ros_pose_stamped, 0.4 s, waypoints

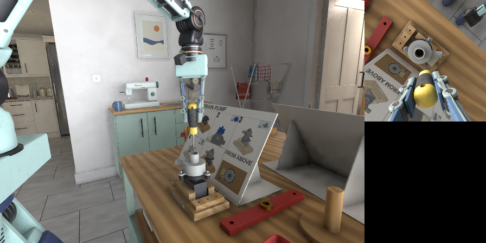R 539 112 264, -1 0 -100, -92 39 1, 30. Base. Camera 362 -501 374, 22 95 -20, 97 -23 -4
pose: {position: {x: 0.5393, y: 0.1116, z: 0.2639}, orientation: {x: 0.551, y: -0.835, z: -0.002, w: 0.005}}
gripper: {position: 0.0303}
base: {forward: 0.0000, left: 0.0000, turn_left: 0.000}

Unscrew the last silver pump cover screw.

pose: {position: {x: 0.5428, y: 0.1109, z: 0.2629}, orientation: {x: 0.875, y: -0.484, z: -0.002, w: 0.003}}
gripper: {position: 0.0214}
base: {forward: -0.0003, left: 0.0002, turn_left: 0.000}
